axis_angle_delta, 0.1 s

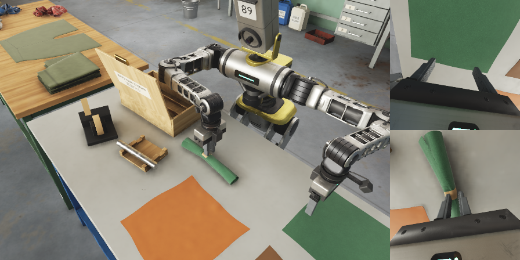R 425 69 40, 0 0 -100, -99 12 0, 18. L 390 464 64, 0 0 -100, 99 -11 0, 90. Base. Camera 1009 524 780, -56 -51 -66, -67 74 0

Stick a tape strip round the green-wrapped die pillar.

right position: 0.7 -0.1 -0.1
left position: 0.0 0.0 0.0
base: 0.0 0.0 0.0
